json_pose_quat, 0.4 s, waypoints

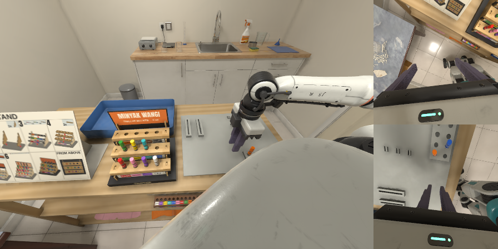R 258 -383 139, 1 0 -100, -84 55 -1, 28. L 380 330 324, 0 0 -100, 0 -100 0, 128. Base. Head -37 45. Camera 135 -49 557, 56 -43 -71, -60 -80 0
{"right": {"position": [0.258, -0.383, 0.139], "rotation": [0.003, -0.477, 0.879, -0.002], "gripper": 0.028}, "left": {"position": [0.380, 0.330, 0.324], "rotation": [0.001, 1.000, 0.001, 0.000], "gripper": 0.128}, "base": [0.000, 0.000, 0.000], "head": [-0.647, 0.786]}

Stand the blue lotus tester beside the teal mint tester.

{"right": {"position": [0.156, -0.495, 0.108], "rotation": [0.002, -0.476, 0.879, -0.002]}, "left": {"rotation": [0.000, 1.000, 0.001, 0.000]}}
